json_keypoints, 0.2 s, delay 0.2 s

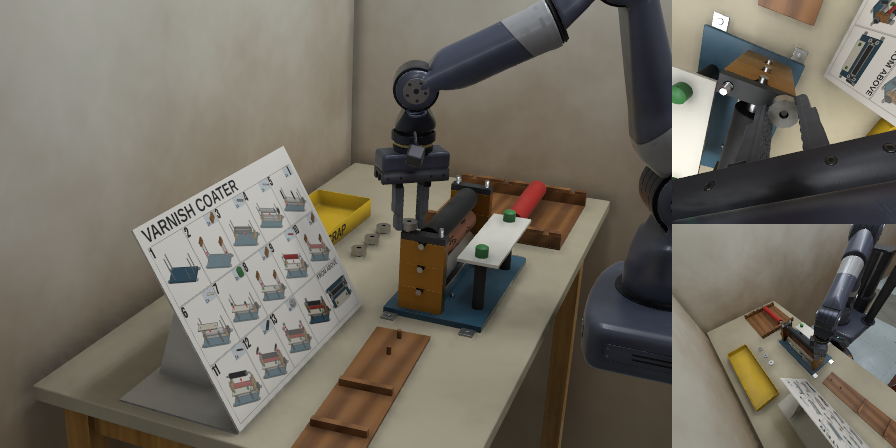R 462 147 161, 0 0 -100, 78 62 0, 27. Base. Camera 14 1480 705, 37 -85 -37, -92 -40 2
{"arm": {"points": [461.3, 146.8, 281.1, 443.1, 132.8, 161.0, 480.0, 161.9, 161.2]}, "base": [0.0, 0.0, 0.000]}

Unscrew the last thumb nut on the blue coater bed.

{"arm": {"points": [461.3, 146.9, 281.3, 462.0, 137.5, 161.3, 460.8, 157.5, 161.4]}, "base": [-0.1, 0.2, 0.000]}
